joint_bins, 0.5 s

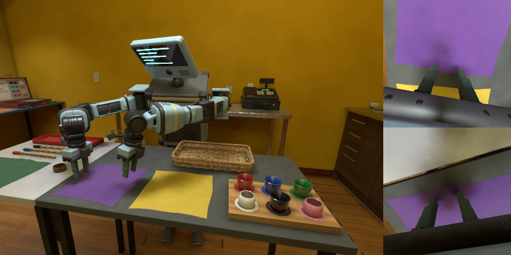R joints 110 49 -77 87 82 -94 -47, 571 -328 26, -1 -1 -100, -99 10 1, 40. L joints 123 -9 -94 44 -77 81 -48, 595 -101 63, -4 -20 -98, -98 18 1, 40. Torso joints 350. Base. Camera 1232 221 435, -95 -12 -27, -13 99 1

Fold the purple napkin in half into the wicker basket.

127 128 128 128 127 129 128 93 119 124 124 127 123 116 141 92 128 128 128 128
